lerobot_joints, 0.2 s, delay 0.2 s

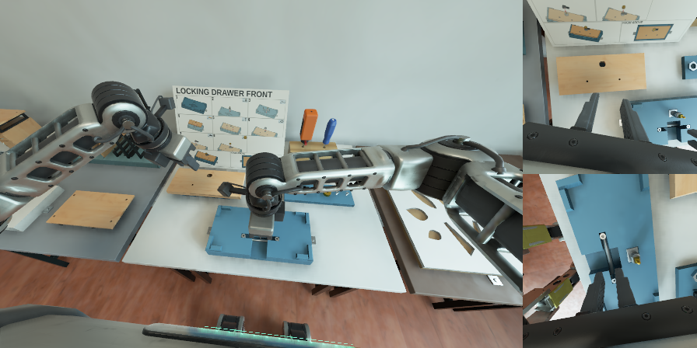R joints 73 13 -95 111 -109 87 10, 303 21 104, 0 1 -100, 100 -1 0, 18. L joints 42 56 -39 124 -119 94 34, 426 233 195, 33 -10 -94, -29 -96 0, 34. Torso joints 463. Base. Camera 117 7 533, 65 6 -76, 9 -100 0
{"right_j1.pos": 72.9, "right_j2.pos": 12.7, "right_j3.pos": -94.9, "right_j4.pos": 111.0, "right_j5.pos": -108.8, "right_j6.pos": 87.4, "right_j7.pos": 9.9, "right_grip.pos": 16, "left_j1.pos": 42.1, "left_j2.pos": 55.7, "left_j3.pos": -38.5, "left_j4.pos": 124.1, "left_j5.pos": -118.5, "left_j6.pos": 94.3, "left_j7.pos": 34.3, "left_grip.pos": 31, "t1.pos": 463.4, "forward.pos": 0.0, "left.pos": 0.0, "turn_left.pos": 0.0}

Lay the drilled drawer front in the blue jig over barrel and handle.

{"right_j1.pos": 73.3, "right_j2.pos": 9.8, "right_j3.pos": -88.4, "right_j4.pos": 101.3, "right_j5.pos": -107.8, "right_j6.pos": 87.7, "right_j7.pos": 26.1, "right_grip.pos": 52, "left_j1.pos": 37.8, "left_j2.pos": 57.0, "left_j3.pos": -36.7, "left_j4.pos": 106.1, "left_j5.pos": -112.0, "left_j6.pos": 86.4, "left_j7.pos": 24.8, "left_grip.pos": 61, "t1.pos": 463.3, "forward.pos": 0.0, "left.pos": 0.0, "turn_left.pos": 0.0}
